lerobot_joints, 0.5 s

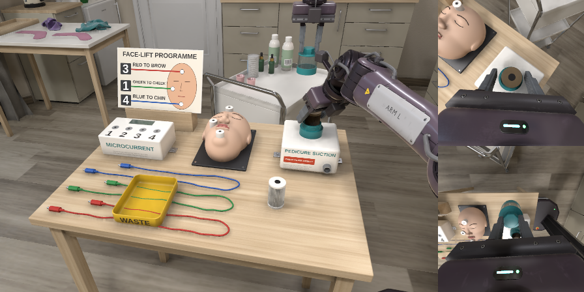R joints 110 9 -137 72 -53 31 -150, 588 -114 274, 0 0 -100, -82 -58 0, 31. L joints 4 20 -40 103 -11 -59 -149, 484 18 139, 53 -25 -81, -44 -90 -1, 60. Torso joints 917. Base. Camera 126 734 551, 59 -59 -55, -72 -69 -4
{"right_j1.pos": 110.2, "right_j2.pos": 9.0, "right_j3.pos": -137.2, "right_j4.pos": 72.2, "right_j5.pos": -52.7, "right_j6.pos": 31.3, "right_j7.pos": -150.0, "right_grip.pos": 29, "left_j1.pos": 4.1, "left_j2.pos": 19.6, "left_j3.pos": -39.7, "left_j4.pos": 103.3, "left_j5.pos": -10.8, "left_j6.pos": -58.7, "left_j7.pos": -149.1, "left_grip.pos": 55, "t1.pos": 916.7, "forward.pos": 0.0, "left.pos": 0.0, "turn_left.pos": 0.0}

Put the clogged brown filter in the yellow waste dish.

{"right_j1.pos": 110.2, "right_j2.pos": 8.9, "right_j3.pos": -137.2, "right_j4.pos": 72.1, "right_j5.pos": -52.8, "right_j6.pos": 31.3, "right_j7.pos": -150.0, "right_grip.pos": 0, "left_j1.pos": 4.0, "left_j2.pos": 19.5, "left_j3.pos": -39.5, "left_j4.pos": 103.2, "left_j5.pos": -11.1, "left_j6.pos": -58.5, "left_j7.pos": -149.0, "left_grip.pos": 1, "t1.pos": 916.6, "forward.pos": 0.0, "left.pos": -0.1, "turn_left.pos": 0.0}
